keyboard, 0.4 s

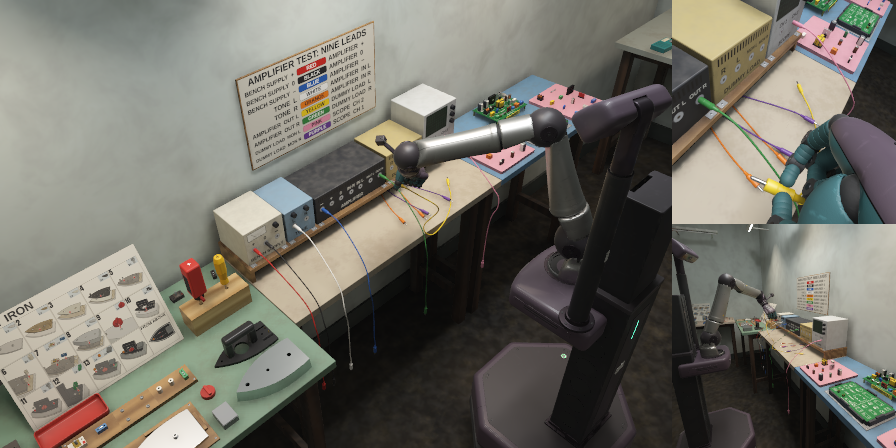R 125 1113 1449, -33 93 15, 62 10 78, 0, tips 18 35 106, 19 55 108, 6 44 66, -10 41 59, -21 40 53. Base. Camera 2113, -4 65 76, 100 6 0

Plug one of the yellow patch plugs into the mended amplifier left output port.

> a28 f55 w45 i3 e6 j1
